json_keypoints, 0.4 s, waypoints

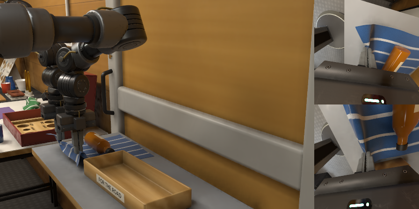R 427 -84 57, 1 0 -100, 96 -29 1, 2. L 463 68 61, 0 -1 -100, 95 -30 1, 2. Base. Camera -243 -1044 462, 72 66 -22, 67 -74 -2
{"right": {"points": [425.8, -84.3, 176.6, 416.4, -80.8, 56.5, 437.6, -87.4, 56.7]}, "left": {"points": [462.6, 68.8, 180.6, 473.5, 64.6, 60.7, 452.8, 71.0, 60.6]}, "base": [0.0, 0.0, 0.000]}

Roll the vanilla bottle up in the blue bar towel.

{"right": {"points": [487.8, -103.5, 218.4, 477.6, -99.9, 98.4, 499.6, -106.7, 98.5]}, "left": {"points": [532.1, 45.9, 235.2, 542.1, 42.1, 115.3, 523.0, 48.0, 115.2]}, "base": [-0.2, 0.0, 0.000]}
